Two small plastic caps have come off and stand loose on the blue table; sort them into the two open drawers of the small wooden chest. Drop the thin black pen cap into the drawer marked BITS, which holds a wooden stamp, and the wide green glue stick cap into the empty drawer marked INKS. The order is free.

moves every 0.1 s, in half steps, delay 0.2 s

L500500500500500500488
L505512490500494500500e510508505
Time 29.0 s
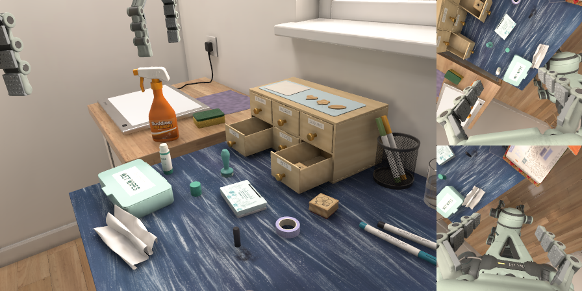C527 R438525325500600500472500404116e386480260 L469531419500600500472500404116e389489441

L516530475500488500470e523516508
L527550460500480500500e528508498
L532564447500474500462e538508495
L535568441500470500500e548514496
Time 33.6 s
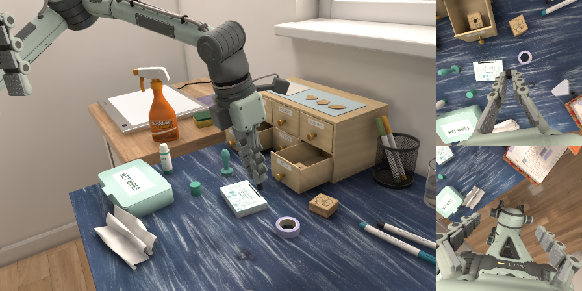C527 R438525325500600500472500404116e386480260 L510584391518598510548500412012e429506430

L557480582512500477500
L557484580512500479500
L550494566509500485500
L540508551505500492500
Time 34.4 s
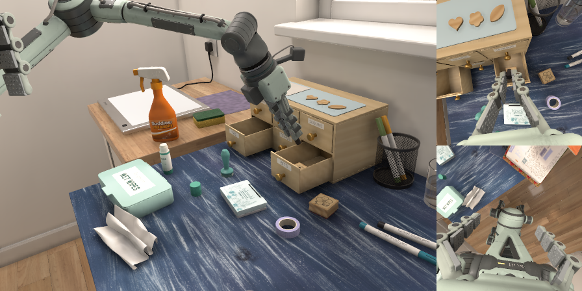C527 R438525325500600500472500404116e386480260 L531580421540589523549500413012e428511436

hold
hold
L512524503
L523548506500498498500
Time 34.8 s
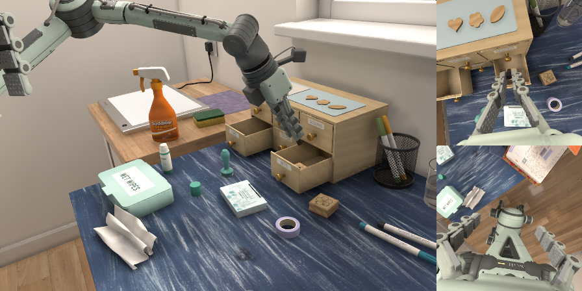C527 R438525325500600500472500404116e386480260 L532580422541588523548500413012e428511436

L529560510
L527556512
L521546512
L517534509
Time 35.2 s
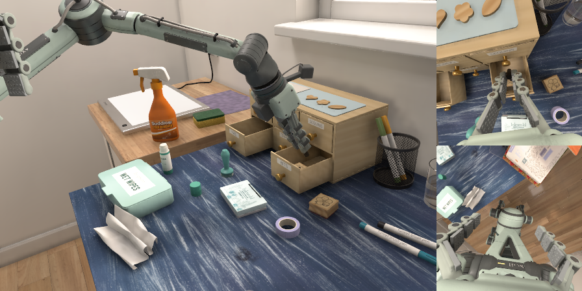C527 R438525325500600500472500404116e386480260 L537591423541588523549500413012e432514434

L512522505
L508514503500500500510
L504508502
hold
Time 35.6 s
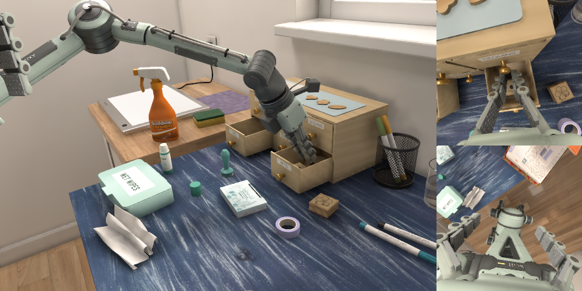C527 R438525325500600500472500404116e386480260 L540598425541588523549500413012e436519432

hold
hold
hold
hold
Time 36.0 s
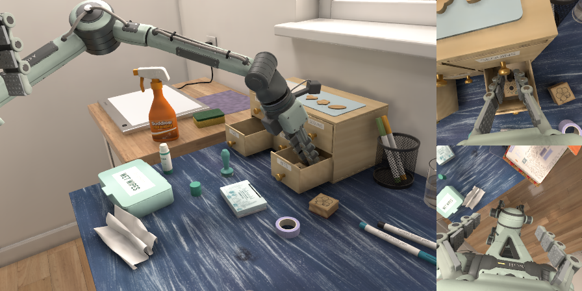C527 R438525325500600500472500404116e386480260 L540598425541588523549500413022e436519432

hold
L490476495
L477452488
L460434481
L446432480500500502528
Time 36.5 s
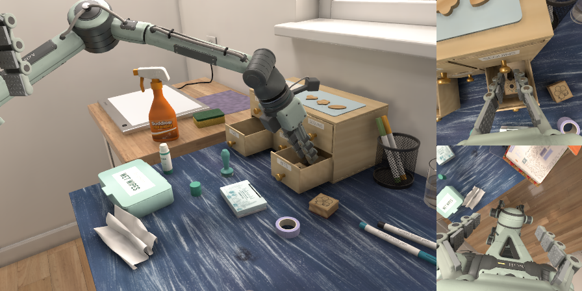C527 R439525325500600500472500404116e386480260 L539595424541588523549500413022e435518432

L429450486499500506500
L413474489495500510500
L403494492493500513500
L399504494493500515500
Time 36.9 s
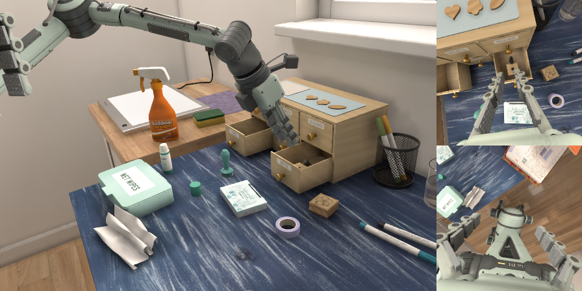C527 R438525325500600500472500404116e386480260 L525582421539589522549500413028e426511438

L399508496493500515500
L401510496493500515500
L401510494491500515500
L399512494491500517500
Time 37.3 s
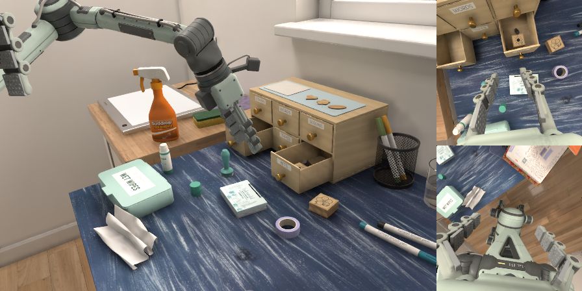C527 R438525325500600500472500404116e386480260 L504583419532593517549500413050e413513450

L399520496493500517500
L409530498495498514500e459564540
L434542498497498510500e474558526
L460550497499500508500e485544517
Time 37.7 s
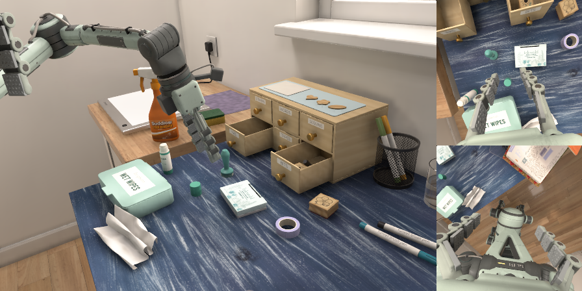C527 R438525325500600500472500404116e386480260 L482586418523597512548499412050e401525461

L480538500
L492520501
hold
hold
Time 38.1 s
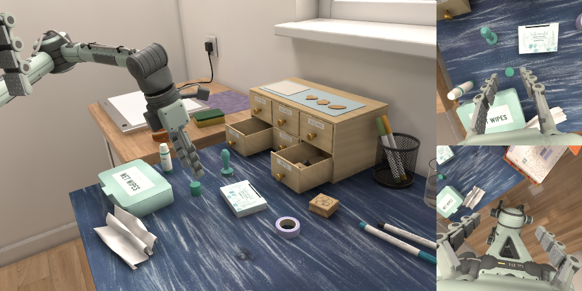C527 R438525325500600500472500404116e386480260 L475594418519598511548500413050e397535465

L500502502
hold
L500500500
L500504500
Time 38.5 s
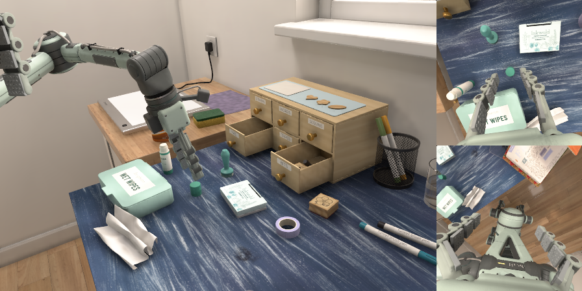C527 R438525325500600500472500404116e386480260 L474595418518598511549500413050e397535465

L500524500498500500500
L502546500
L502548500
L502536500500500500490
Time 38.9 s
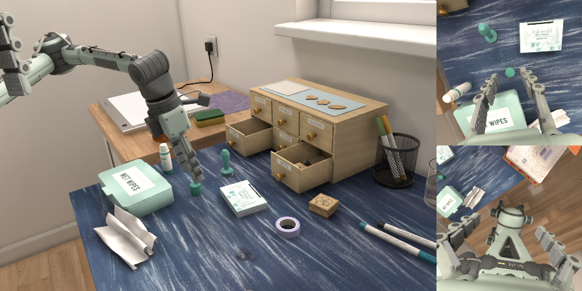C527 R438525325500600500472500404116e386480260 L474598418518598510549500413050e397536465

L502522500
L500514500
L500508500
hold
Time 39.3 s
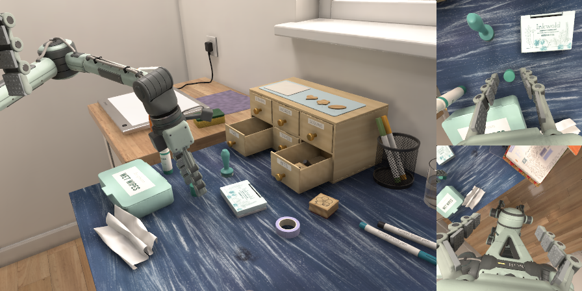C527 R438525325500600500472500404116e386480260 L475606418518598510549500413049e398539466

hold
L500500500500498500483
hold
hold
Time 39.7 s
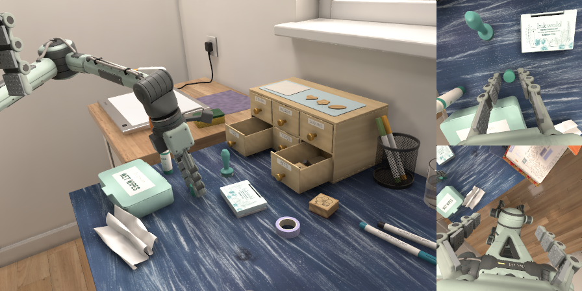C527 R438525325500600500472500404116e386480260 L475606418518598510549500413038e398539466

hold
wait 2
L500474500
L500446500
L500424502
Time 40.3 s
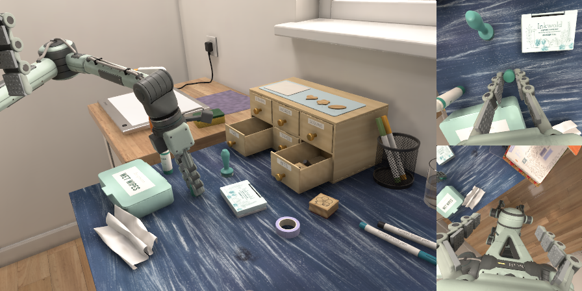C527 R438525325500600500472500404116e386480260 L475606418518598510549500413025e398539466

L505414510502502498500e492468497
L516418529504502496500
L528434548503500494500
L540460567503500494500
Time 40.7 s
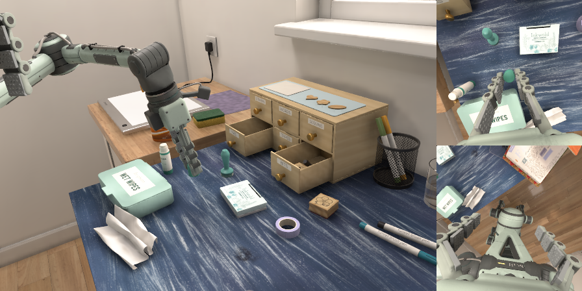C527 R438525325500600500472500404116e386480260 L475591419519598510549500413025e397535465

L547482578505500494500
L549494582505500492500
L549496584505500492500
L549496584505500492500
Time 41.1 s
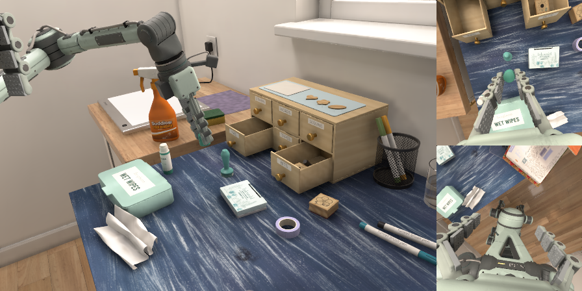C527 R438525325500600500472500404116e386480260 L483581432524596513549500413025e395532465

L549498582505500494500
L549498584505500494500e514506497
L549502582505500492500e516500495
L544510567e516500495
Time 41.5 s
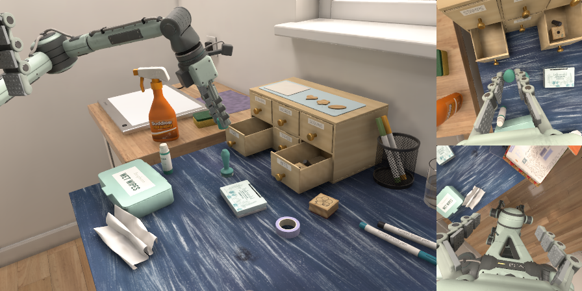C527 R438525325500600500472500404116e386480260 L494580451529595515548499412025e396535466

L534516549504500496500
L522516528
L511512511
L504506502
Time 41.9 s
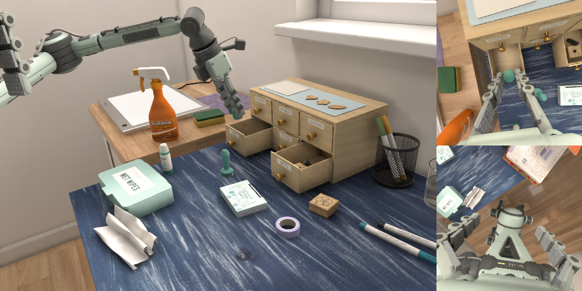C527 R438525325500600500472500404116e386480260 L503581466532593517548500412025e399535464

L502502500
hold
hold
L510528505
